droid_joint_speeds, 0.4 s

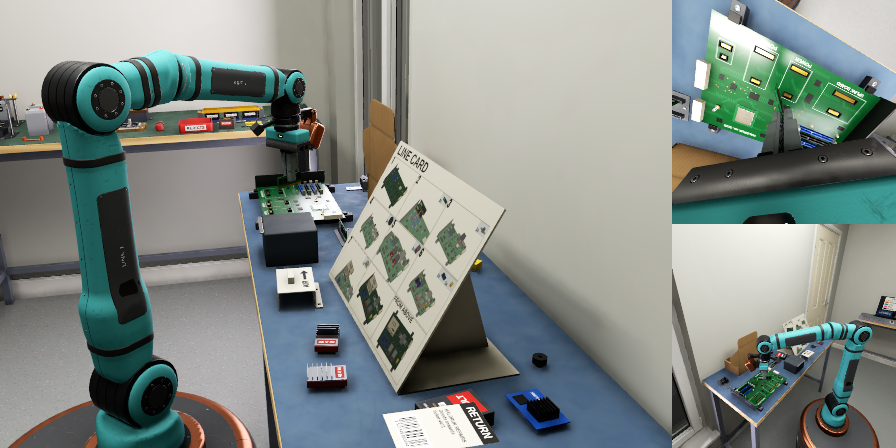R joints -59 -5 106 0 79 7, 340 462 952, 0 0 -100, -79 62 0, 3. Base. Camera 571 -1151 1422, -7 94 -35, 100 6 -2

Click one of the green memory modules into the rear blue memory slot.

[-0.05, 0.28, -0.28, -0.01, 0.01, -1.26, 1.00, 0.000, 0.000, 0.000]
